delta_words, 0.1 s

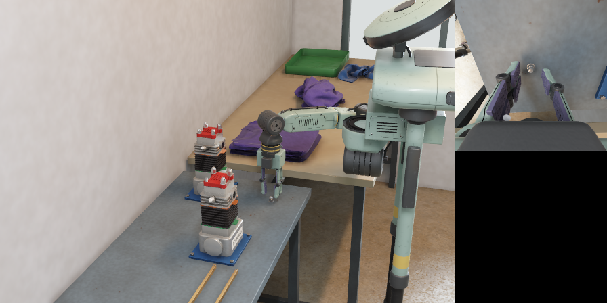R 120 948 1822, 0 100 0, -91 0 41, 36. Base. Camera 992, -1 40 92, 100 3 0

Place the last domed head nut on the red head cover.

R down 16 B500500500
